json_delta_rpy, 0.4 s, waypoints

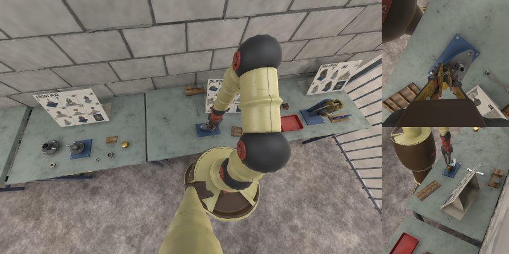R 382 -24 104, -1 0 -100, 75 66 -1, 12. Base. Camera 33 184 1024, 37 -5 -93, -12 -99 0

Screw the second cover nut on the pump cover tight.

{"arm": {"position": {"x": -0.2, "y": -1.1, "z": 0.6}, "rotation": {"roll": -0.1, "pitch": -0.2, "yaw": -36.8}, "grip": 0.05}, "base": {"forward": 0.1, "left": -0.1, "turn_left": 0.0}}
